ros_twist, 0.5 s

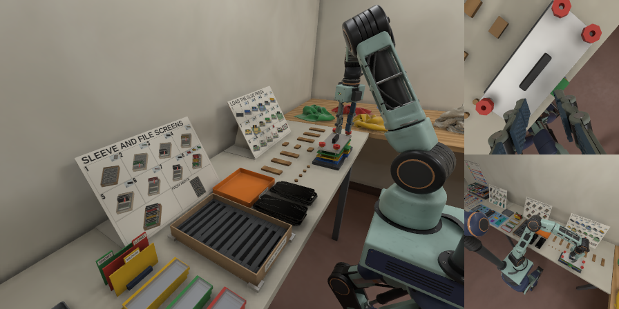R 302 -407 979, 1 -1 -100, -59 -81 0, 38. Base. Camera 81 680 1360, 55 -71 -44, -80 -59 -5

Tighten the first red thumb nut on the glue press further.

twist: {linear: {x: 0.000, y: 0.094, z: -0.001}, angular: {x: -0.01, y: 0.02, z: 1.70}}
gripper: {position: 0.038}
cmd_vel: {linear: {x: 0.000, y: 0.000}, angular: {z: 0.000}}
